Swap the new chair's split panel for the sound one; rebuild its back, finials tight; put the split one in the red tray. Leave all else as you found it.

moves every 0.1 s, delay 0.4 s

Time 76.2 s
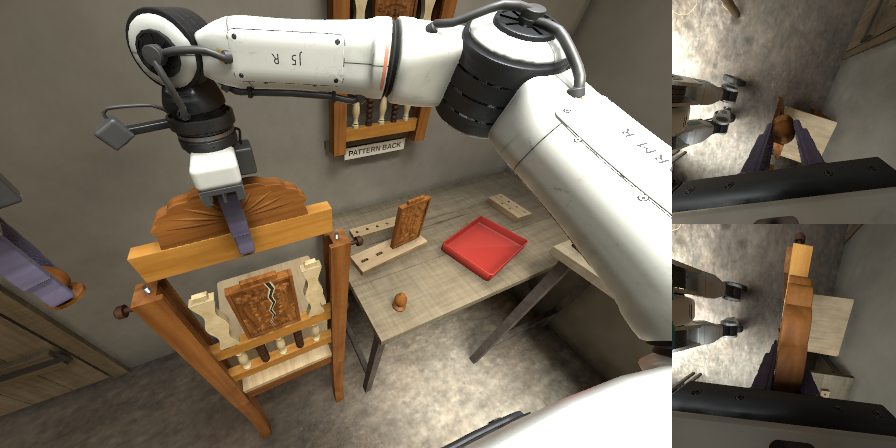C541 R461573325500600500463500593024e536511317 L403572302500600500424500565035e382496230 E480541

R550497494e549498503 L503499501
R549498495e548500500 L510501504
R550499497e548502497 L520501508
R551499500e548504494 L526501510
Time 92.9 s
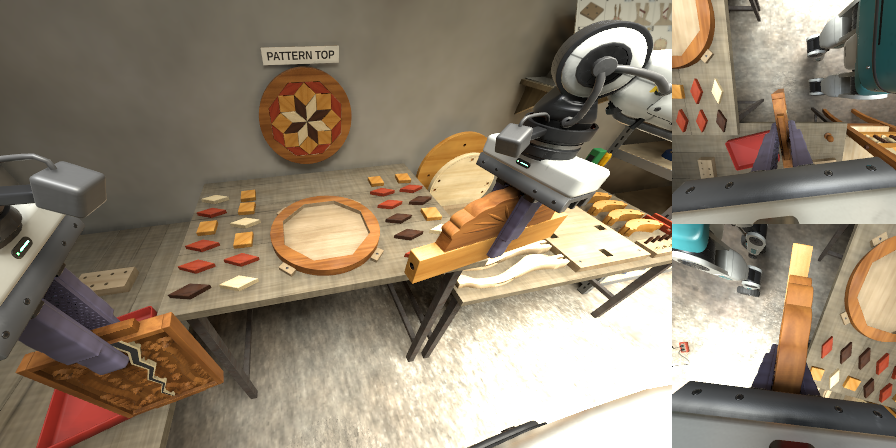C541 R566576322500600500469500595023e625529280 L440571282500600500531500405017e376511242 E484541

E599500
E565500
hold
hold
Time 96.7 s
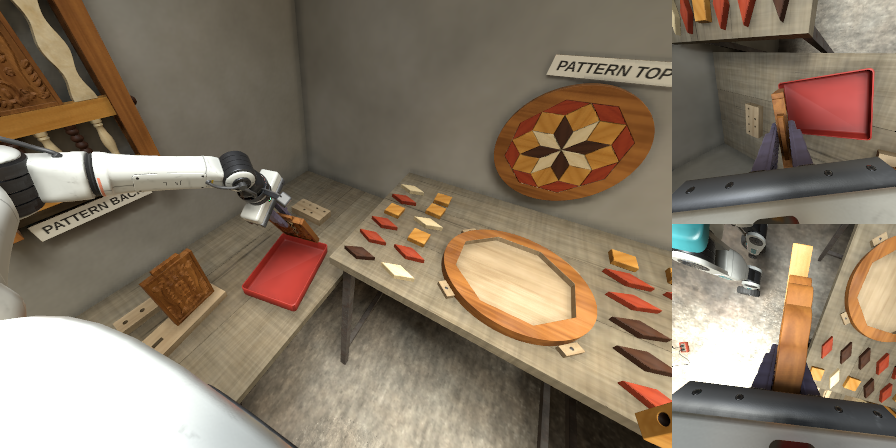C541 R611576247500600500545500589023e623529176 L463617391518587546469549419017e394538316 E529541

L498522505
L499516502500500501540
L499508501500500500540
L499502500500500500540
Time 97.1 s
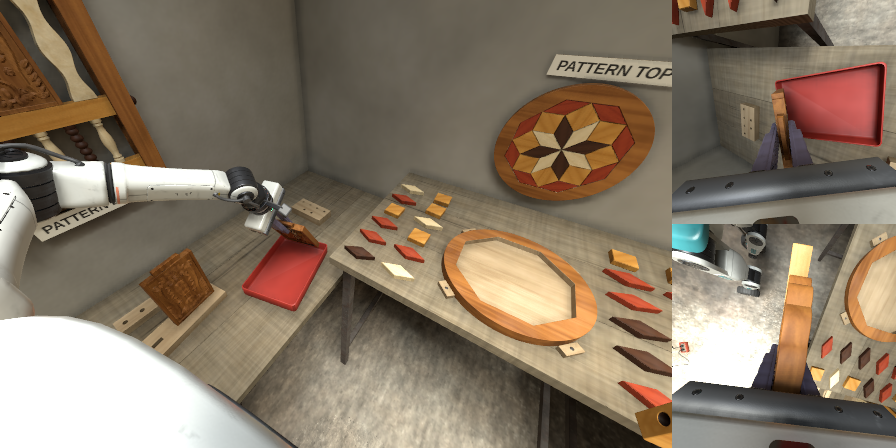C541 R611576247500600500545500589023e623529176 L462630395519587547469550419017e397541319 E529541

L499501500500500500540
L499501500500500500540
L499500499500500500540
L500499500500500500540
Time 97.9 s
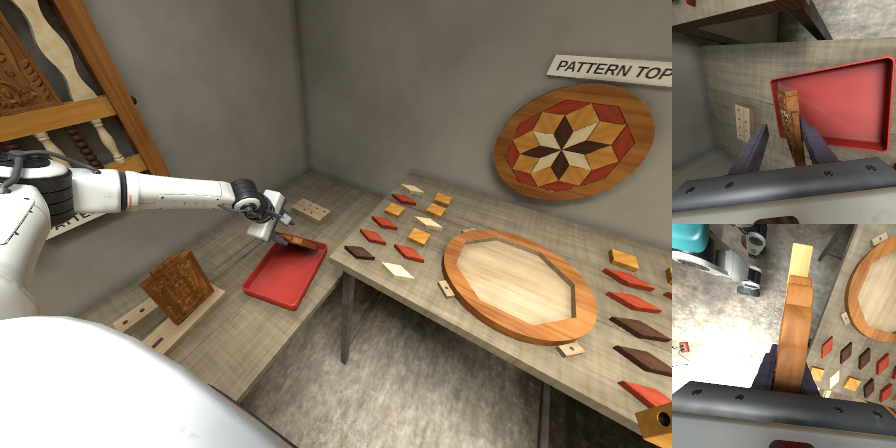C541 R611576247500600500545500589023e623529176 L462634396518586547469550419072e399543319 E529541

L498509494
L495517488
L494521485
L495521486
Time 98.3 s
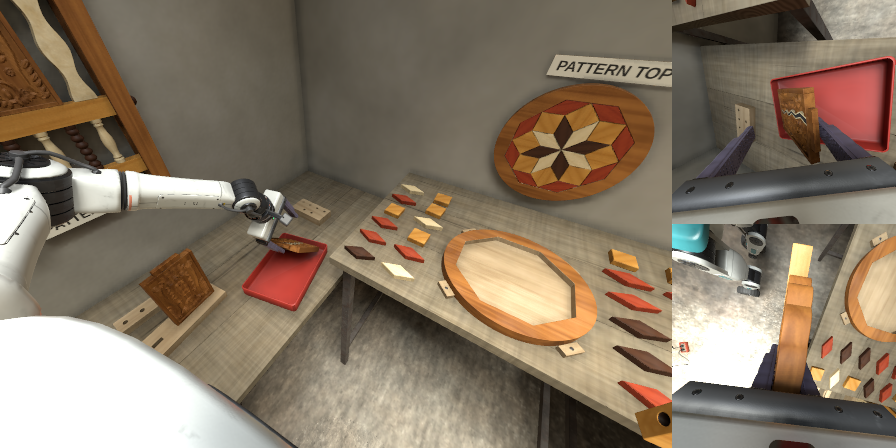C541 R611576247500600500545500589023e623529176 L462635396518586547469550419110e399543319 E529541

L496522488
L496523489e502505501
L496524489
L496523490
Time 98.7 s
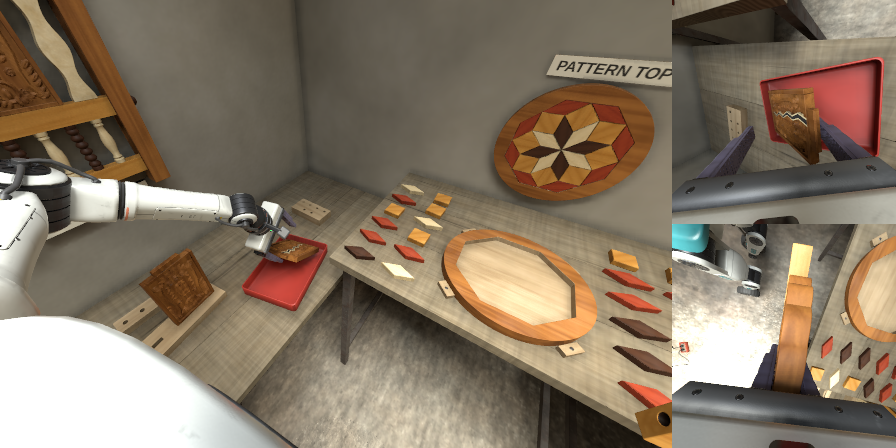C541 R611576247500600500545500589023e623529176 L460643390518586547469550419110e397546318 E529541

L496523489
L496522489
L495517488
L495512487
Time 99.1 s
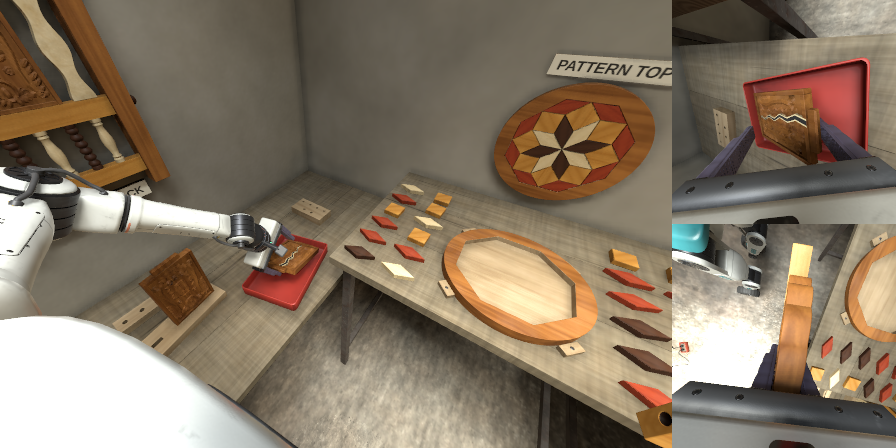C541 R611575247500600500545500589023e623529176 L458653385519586547469550419110e398549318 E529541

L495506487
L496502489
L497500493
hold
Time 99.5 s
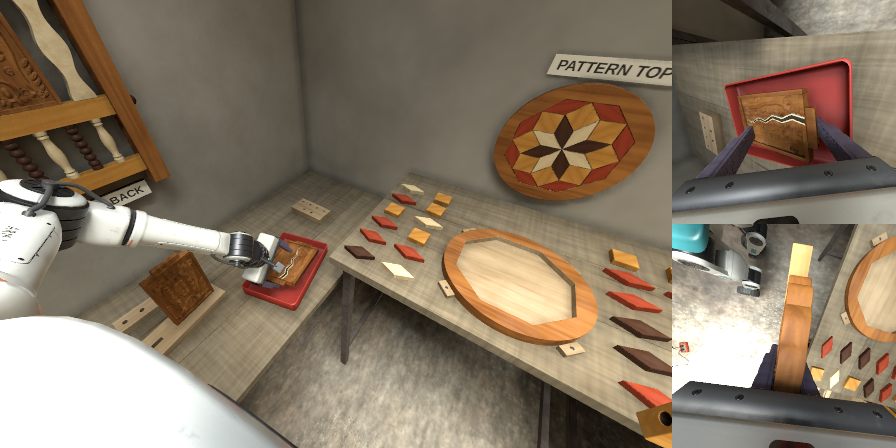C541 R611575247500600500545500589023e623529176 L456661381518586547469550419110e398552317 E529541

L500500500
hold
L500498499
L498486496
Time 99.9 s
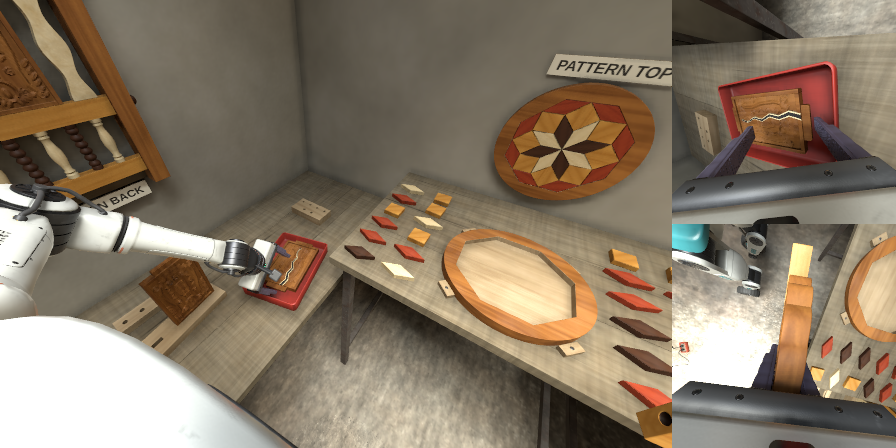C541 R611576247500600500545500589023e623529176 L455662377519586547469551419110e396552316 E529541

L496473493499498500500
L493466492497492501500
L489462492495485502497
L484458492492478502500
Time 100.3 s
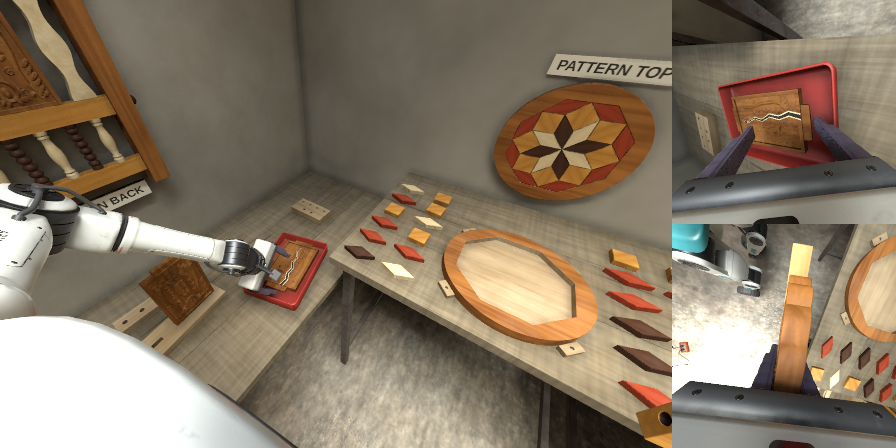C541 R611576247500600500545500589023e623529176 L455661376518586547469550419110e396552315 E529541

L479454490490474501500
L477451489490473500489
L476451489490473499477
L475454489489472498500
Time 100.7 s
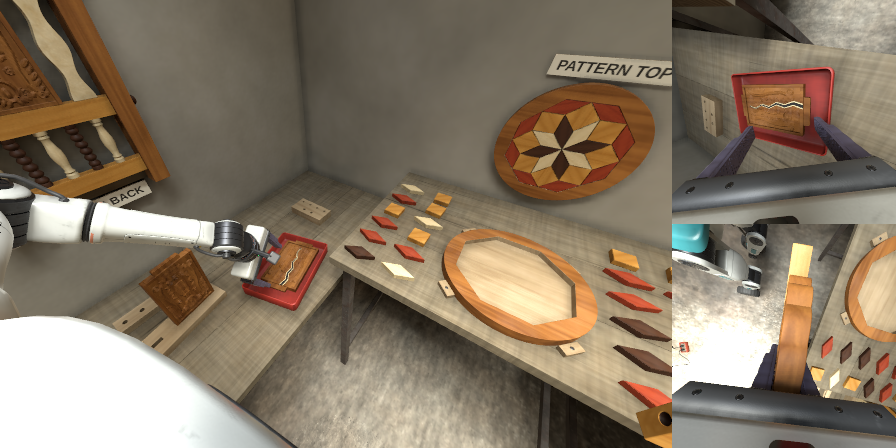C541 R611576247500600500545500589023e623529176 L450642373507590543487544411107e388544310 E529541

L473458489489472498489
L468466487490472497500
L464474485491472495489
L459483484492472494500
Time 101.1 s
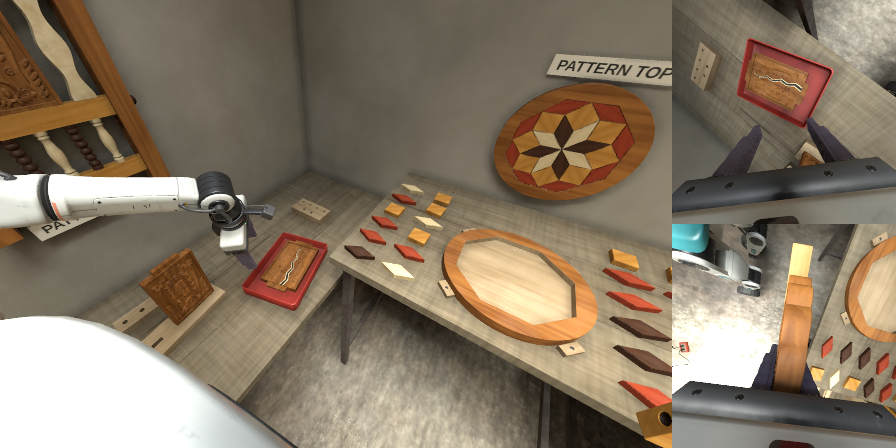C541 R611576247500600500545500589023e623529176 L439621368494596528525529408084e384539306 E529541

L455490482492472494500
L452497481493473493500
Re501500500 L450502481494475493500e484503467
L448503481496483496500
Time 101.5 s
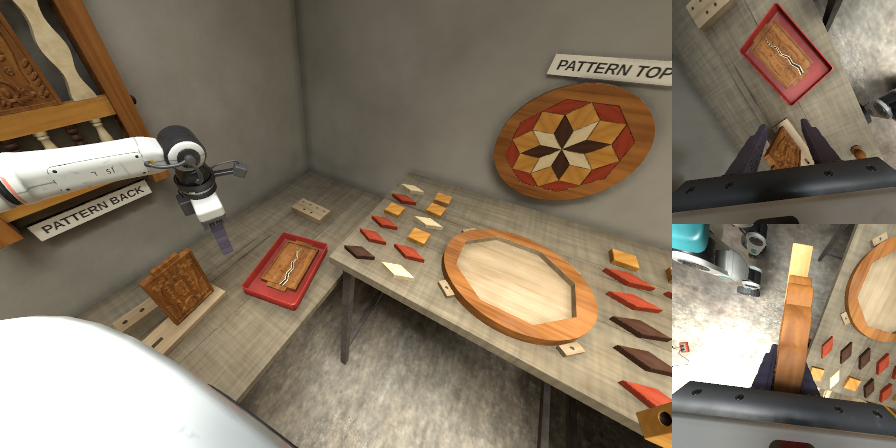C541 R611576247500600500545500589023e623529176 L426609362492599513559515421062e380537301 E529541

L451504483498493498497
L469503489500498500497
L490500497500500501497
L499500501500501501497
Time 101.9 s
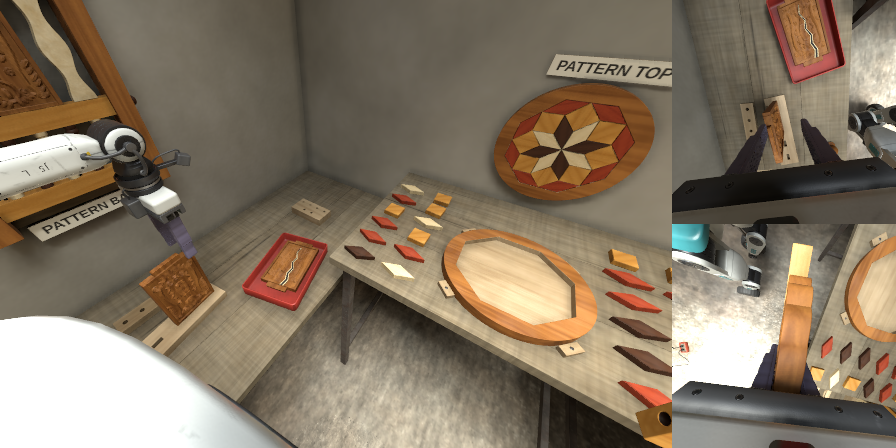C541 R611576247500600500545500589023e623529176 L401609353500600501587500451062e371538284 E529541

hold
L500500500
hold
hold
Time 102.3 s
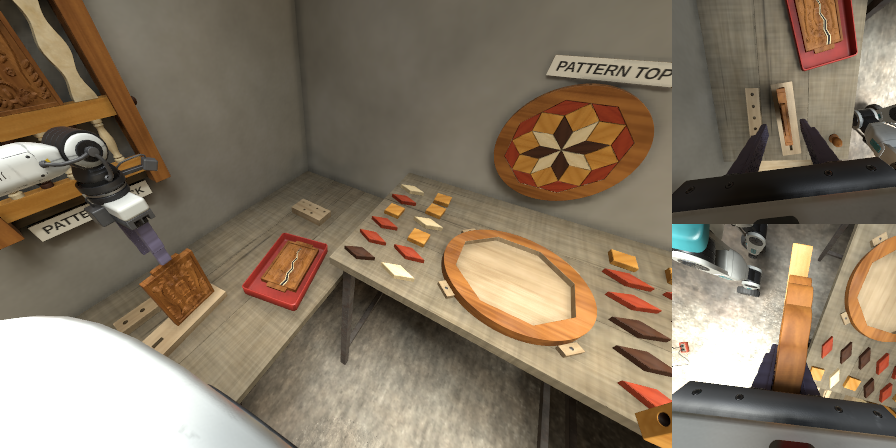C541 R611576247500600500545500589023e623529176 L393609350501600500588500452059e369538279 E529541

hold
L501514500500499500500
L501527500
L501530500
L500527500
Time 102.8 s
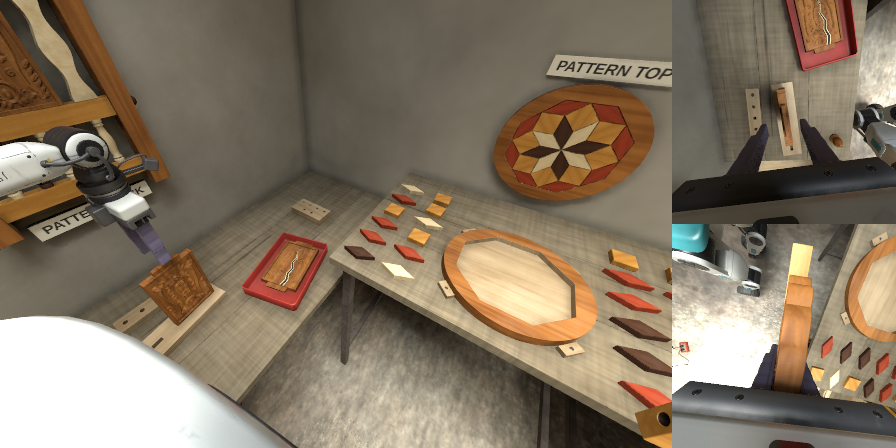C541 R611576247500600500545500589023e623529176 L393609350500600500588500452059e369538279 E529541

L500526500
L500523500
L500514500
hold
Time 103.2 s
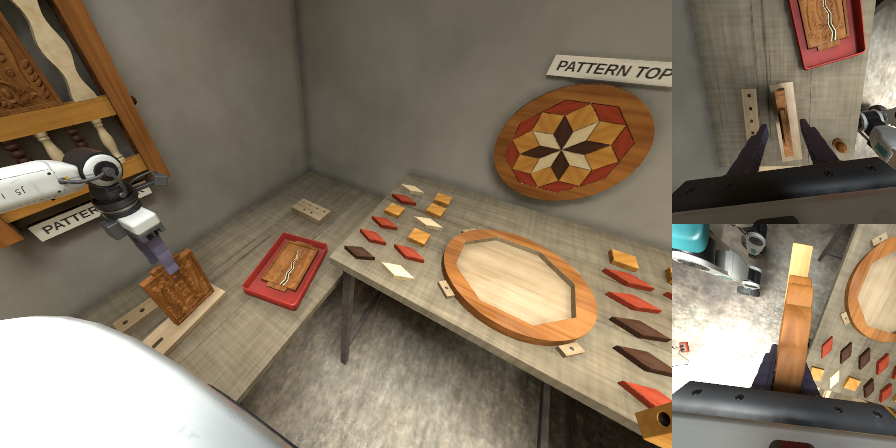C541 R611576247500600500545500589023e623529176 L394621350500600500588500452059e370537281 E529541

hold
hold
L499500500500500500460
L500500500500500500460
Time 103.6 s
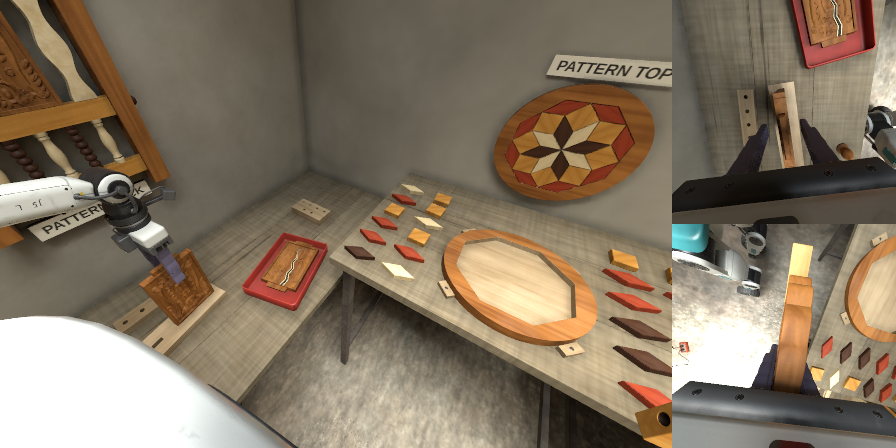C541 R611576247500600500545500589023e623529176 L394628351500600500588500452059e370537283 E529541

L500500500500500500460
hold
hold
L500500499500500500462
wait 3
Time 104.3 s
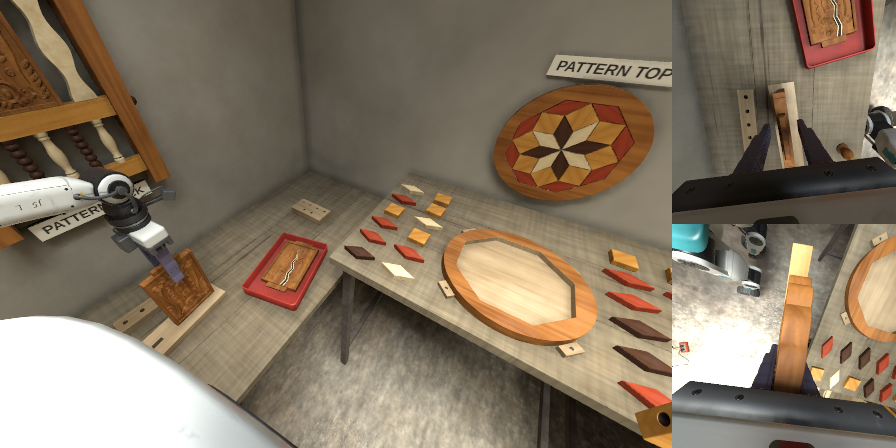C541 R611576247500600500545500589023e623529176 L394628351500600500588500452027e370537283 E529541

hold
L499496500
L499487500
L501479501e499502495
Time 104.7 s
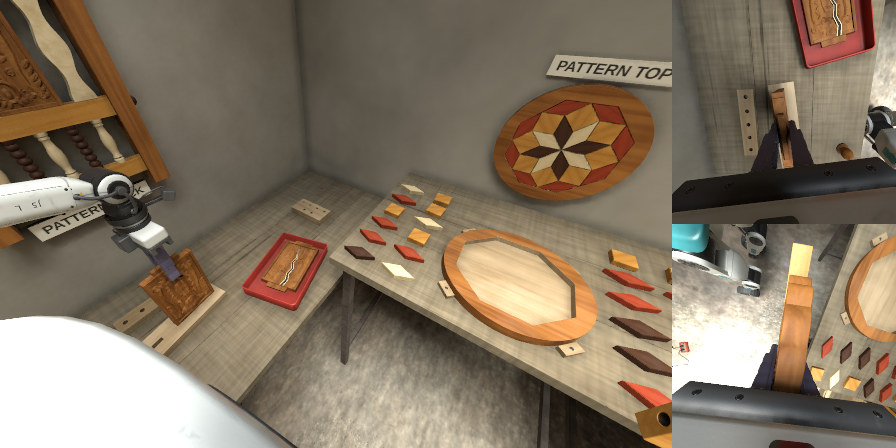C541 R611576247500600500545500589023e623529176 L394628350500600500588500452017e370537282 E529541

L503475501e499503496
L509473500e499502498
L516471500
L524468499500503500500
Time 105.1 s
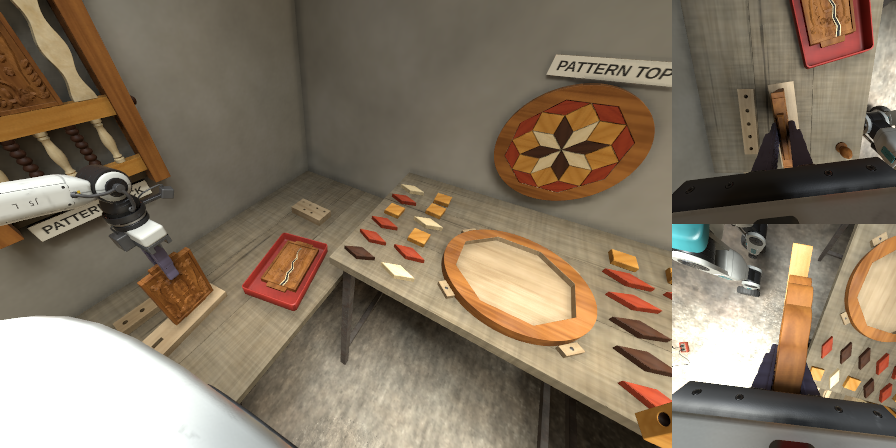C541 R611576247500600500545500589023e623529176 L394626350500600500588500452017e370537282 E529541

L531464499500510500500
L536462499500516500500
L538462500499519499500
L538461500499520499500
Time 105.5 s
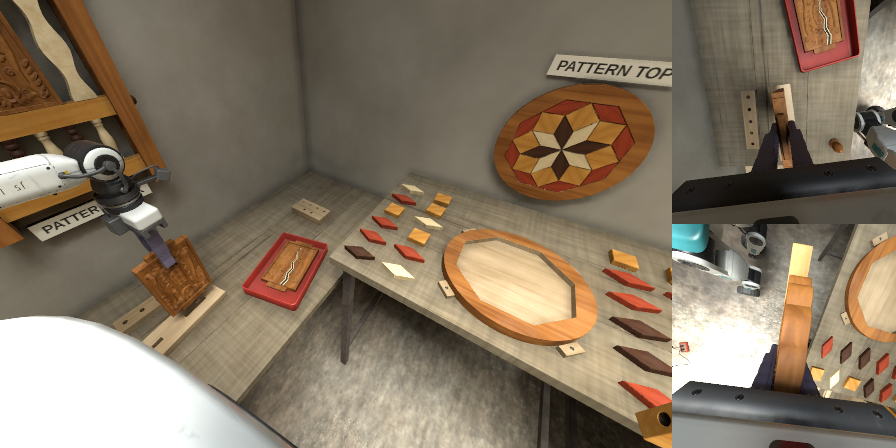C541 R611576247500600500545500589023e623529176 L398614350500600500588500453017e370538281 E529541

L538461499500521500500
L539463496500521500500
L539467494500521499500
L540473490500521499500
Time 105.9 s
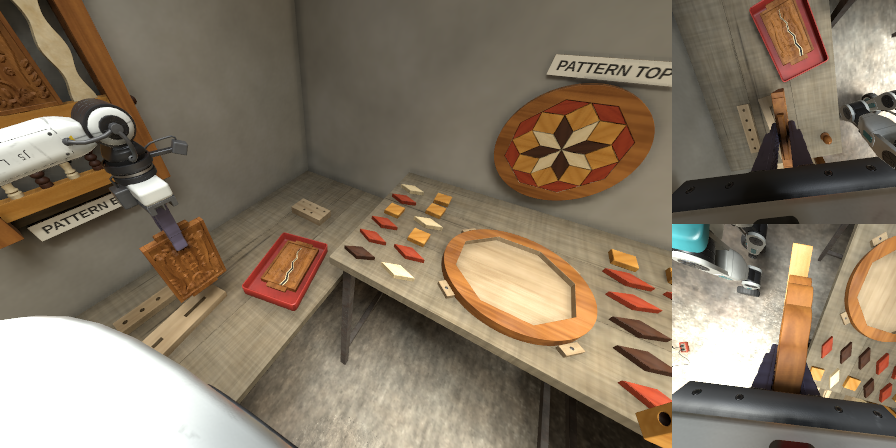C541 R611576247500600500545500589023e623529176 L413597350500600500576500435017e372537287 E529541

L541478485500521500500
L543483481500521500500
L544489477500520499500e518491520
L544493473500520499500e518490519
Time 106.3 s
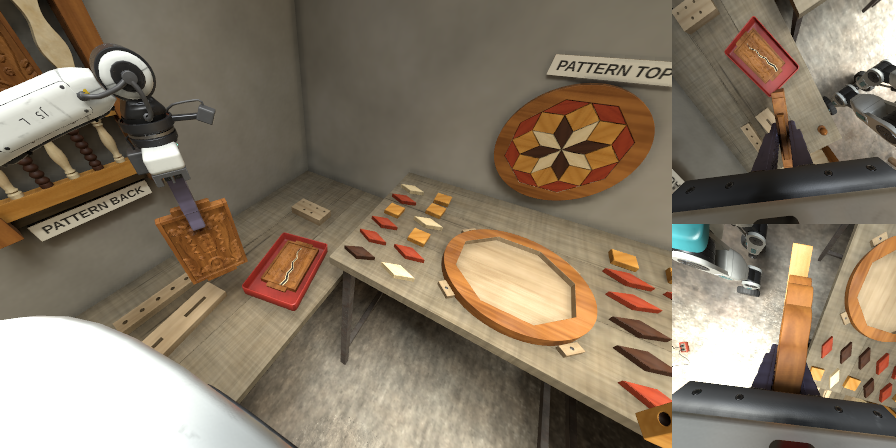C541 R611576247500600500545500589023e623529176 L432579347500600500547500412017e380534301 E529541

L544496470500521500500e522489521
L545498469499521500500
L546498469499520499500
L545498469499520499500
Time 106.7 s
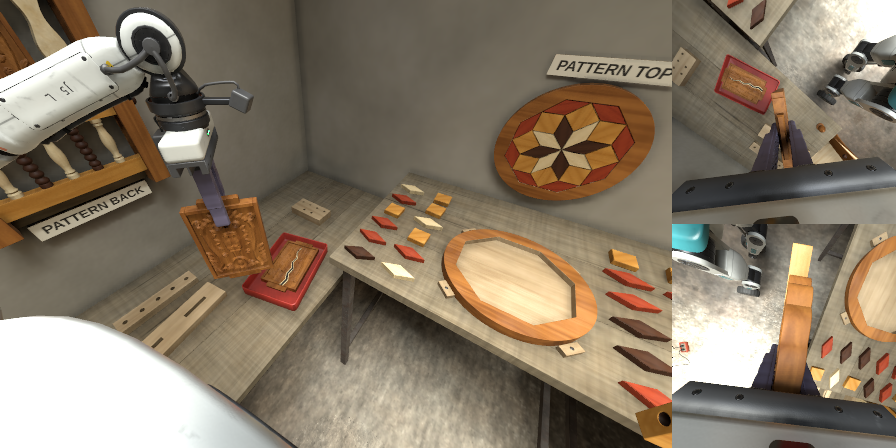C541 R611576247500600500545500589023e623529176 L449573340500600500521500402017e386532308 E529541

L545498469500521499500
L546497469500521499500e546488522
L546497468499521499500e549487519
L534498476499516500500e538489512
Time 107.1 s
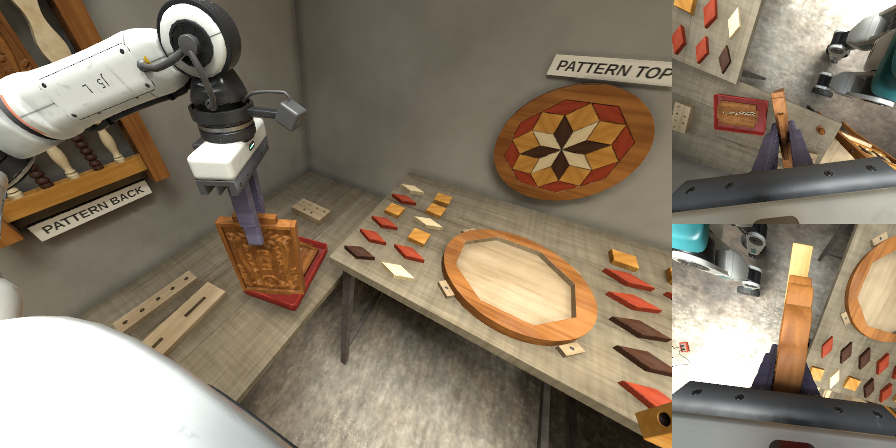C541 R611576247500600500545500589023e623529176 L472572324499600500485500401017e402526321 E529541

L516499489
L503499498500501499500
hold
hold
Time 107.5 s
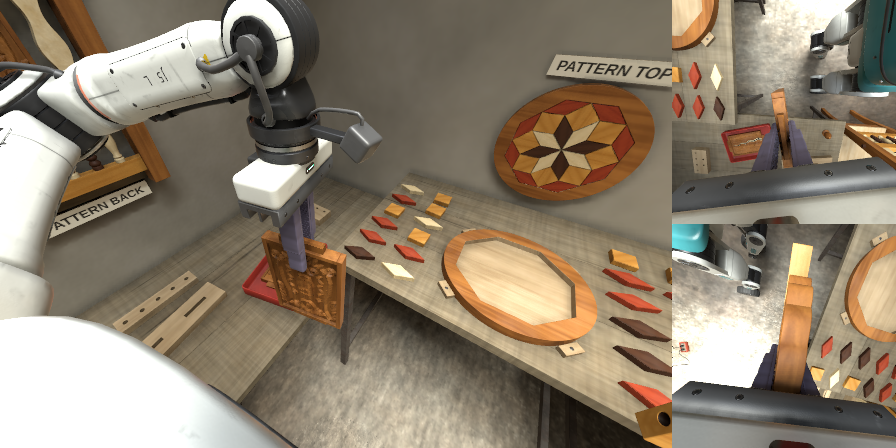C541 R611576247500600500545500589023e623529176 L491571310499600500454500411017e422521329 E529541

hold
B499500500
B494500500
B484500500
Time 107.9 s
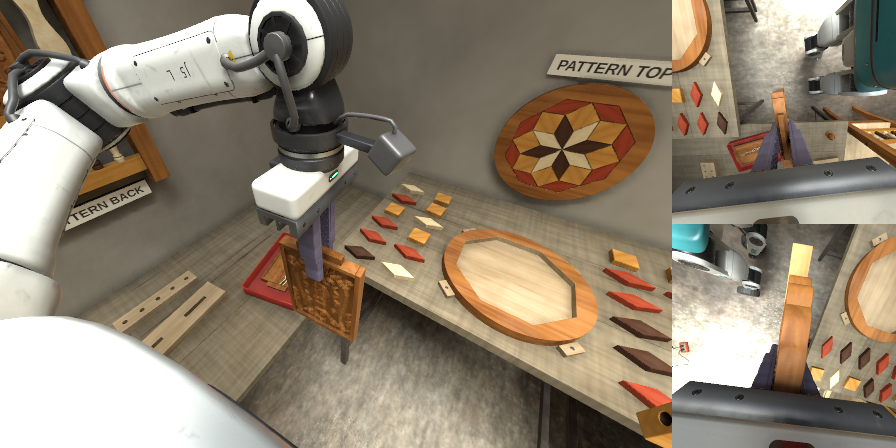C541 R611575247500600500545500589023e623529176 L493571309500600500451500413017e423521329 E529541

B472500500
B461500499
B452500499
L499499499 B445500500
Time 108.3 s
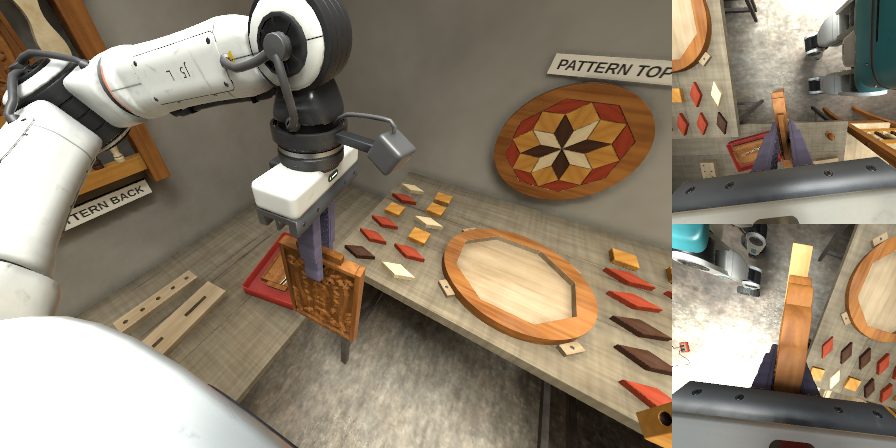C541 R611576247500600500545500589023e622529175 L493571309500600500452500412017e422521328 E529541

B440500500
B437500499
B436500499
B438500499
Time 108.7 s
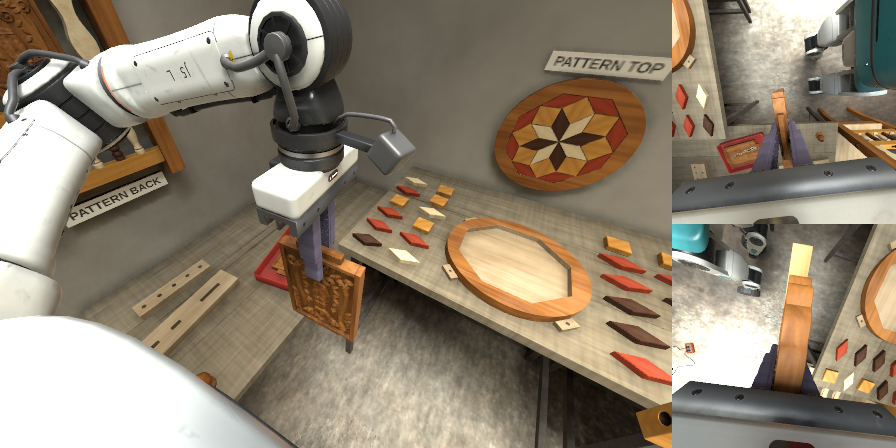C541 R611576247500600500545500589023e621529173 L493571309500600500452500413017e421521326 E529541

B441500500
B447500500
B455500500
B464500499
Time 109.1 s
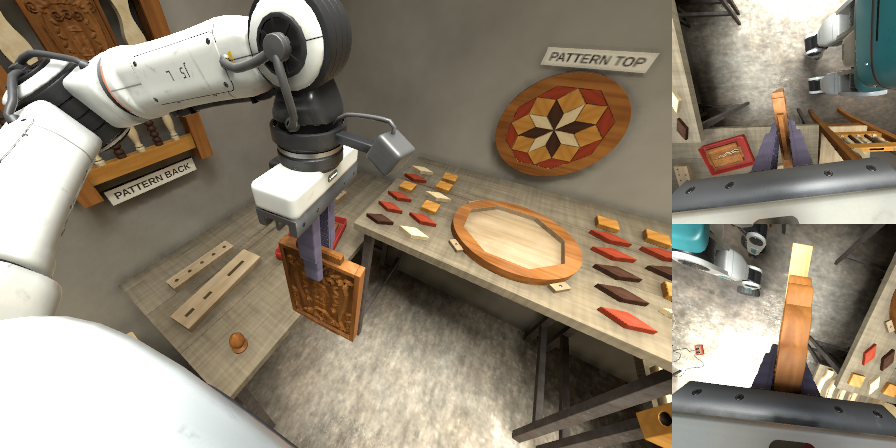C541 R611576247500600500545500589023e621529173 L493571309500600500452500412017e421521327 E529541

B474500499
B485500500
B496500501
B501500505
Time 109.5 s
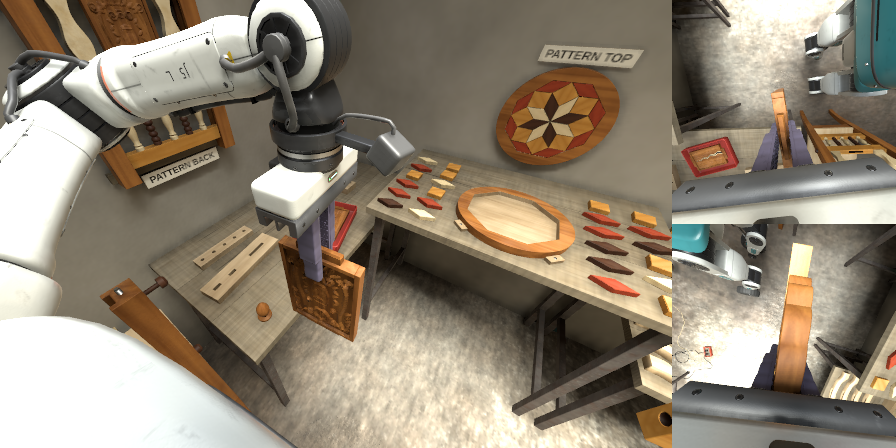C541 R611575248500600500545500589023e622529175 L493571309500600500452500413017e422521328 E529541

B501500512
B500500520
B499500527
B499500534
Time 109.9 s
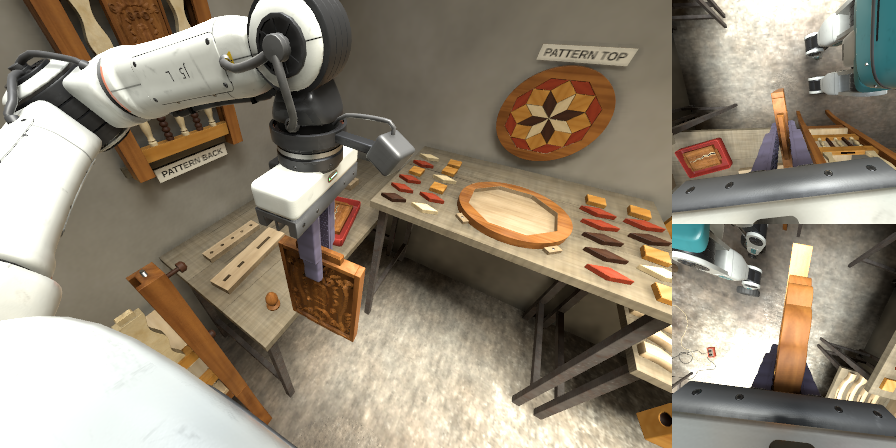C541 R611575247500600500545500589023e623529177 L493571309500600500452500412017e423521329 E529541

R500498501 B500500540
R499498501 B500500546
L499500500 B500500552
B500500558
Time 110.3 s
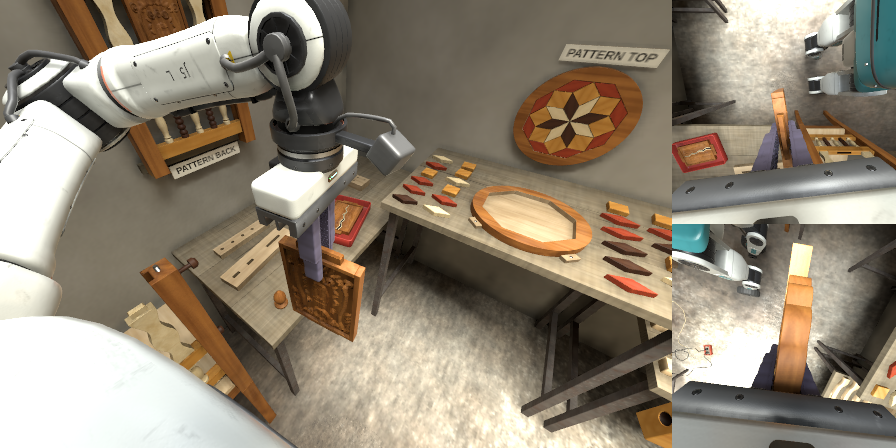C541 R611576247500600500545500589023e624529178 L493571309500600500452500412017e421521328 E529541

L499499500 B500500563
B500500567
B500500571
B500500574
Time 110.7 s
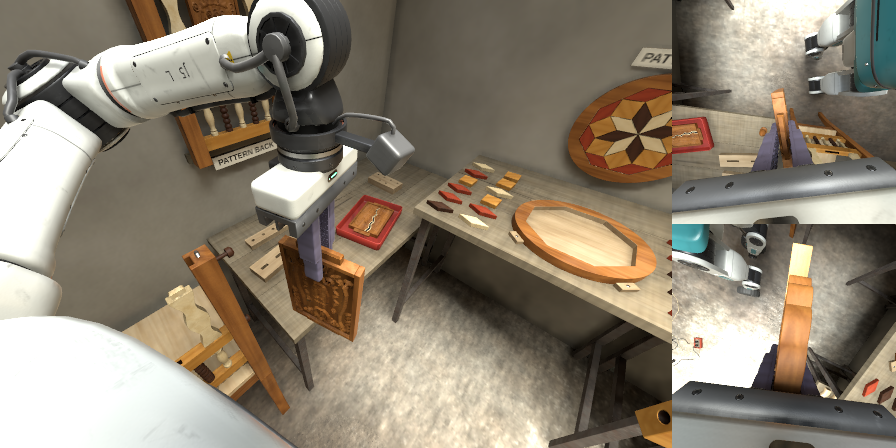C541 R611575248500600500545500589023e624529180 L493571309500600500452500412017e420521328 E529541

B500500577
R500498501 B500500579
B500500581
B500500581
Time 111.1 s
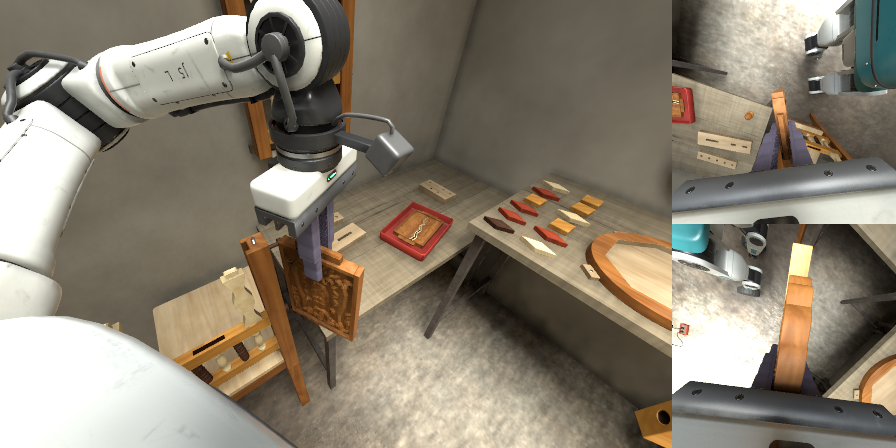C541 R611576248500600500545500589023e623529177 L493571309500600500452500412017e422521329 E529541

B500500581
B500500581
B500500580
B500500579
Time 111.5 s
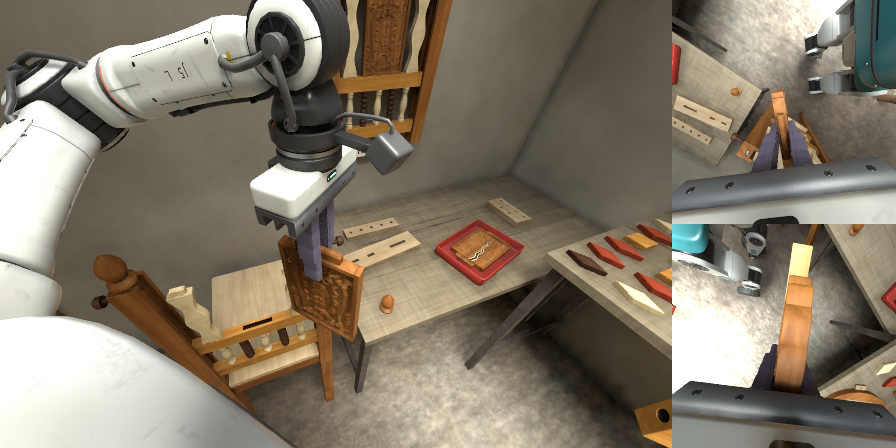C541 R611575248500600500545500589023e623529177 L493571309500600500452500412017e422521329 E529541

B500500576
B500500573
B500500569
B500500565
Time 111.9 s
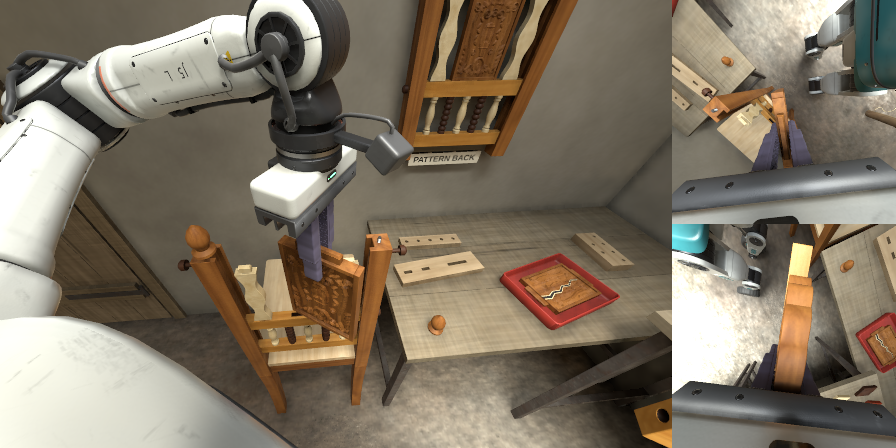C541 R611575248500600500545500589023e624529181 L493571309500600500452500412017e419521327 E529541

R500499499 B500500561
B500500556
B500500550
B500500544
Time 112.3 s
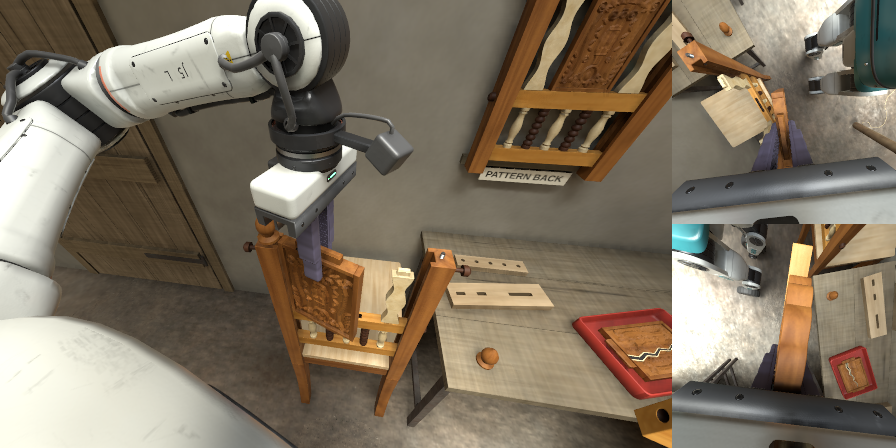C541 R611575248500600500545500589023e623529177 L493571309500600500452500412017e422521329 E529541

B500500538
R500498499 B500500531
B500500524
B500500517
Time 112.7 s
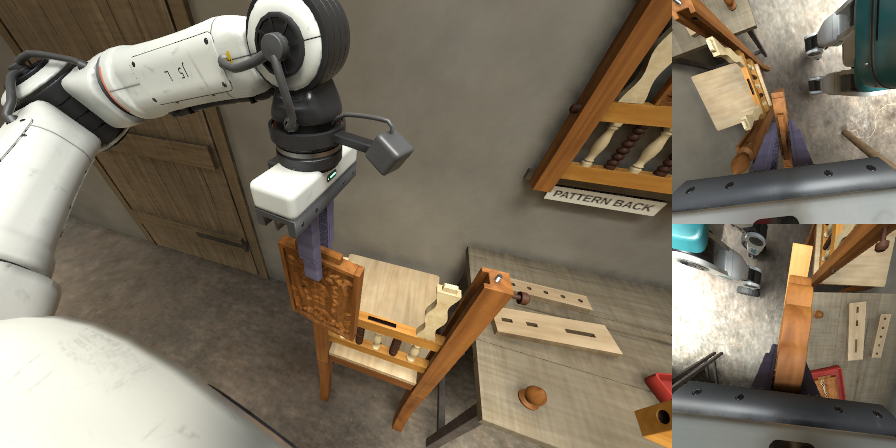C541 R611576248500600500545500589023e623529177 L493571309500600500452500412017e422521329 E529541

R500499499 L501499500 B500500510
hold
hold
hold
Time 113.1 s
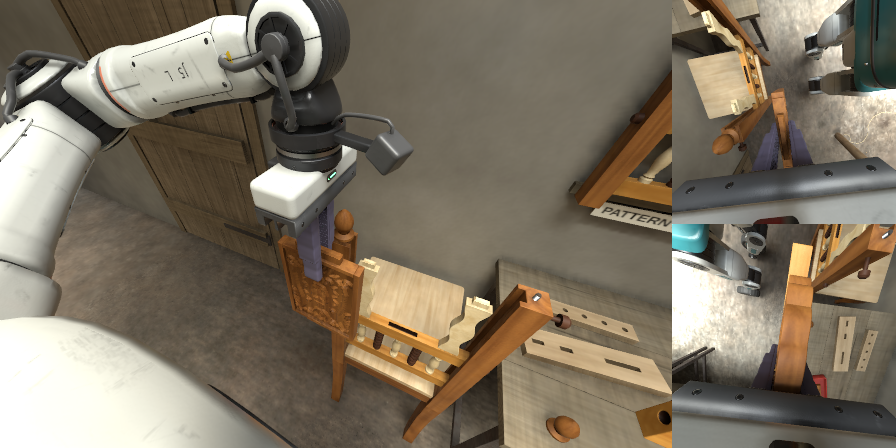C541 R611575248500600500545500589023e623529177 L493571309500600500452500412017e422521329 E529541

E489500
E463500
E430500
E399500
